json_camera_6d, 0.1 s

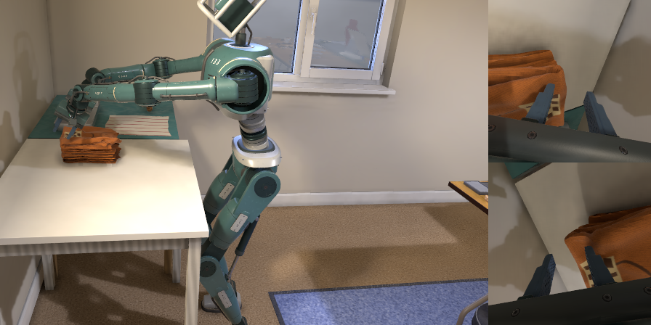R -714 -173 1849, -55 83 12, 81 49 31, 45. L -690 -116 1722, -57 63 52, -82 -49 -30, 45. Base. Camera 1526, 8 -92 -39
{"right": {"position": [-0.714, -0.173, 1.849], "rotation": [-0.199, -0.264, 0.944, 0.814, 0.492, 0.309], "gripper": 0.045}, "left": {"position": [-0.690, -0.116, 1.722], "rotation": [-0.065, 0.596, -0.800, -0.817, -0.492, -0.300], "gripper": 0.045}, "base": [0.000, 0.000, 0.000]}

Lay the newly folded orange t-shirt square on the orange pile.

{"right": {"position": [-0.708, -0.189, 1.844], "rotation": [-0.199, -0.264, 0.944, 0.814, 0.491, 0.309], "gripper": 0.050}, "left": {"position": [-0.684, -0.130, 1.716], "rotation": [-0.062, 0.595, -0.801, -0.817, -0.491, -0.302], "gripper": 0.050}, "base": [0.000, 0.000, 0.000]}
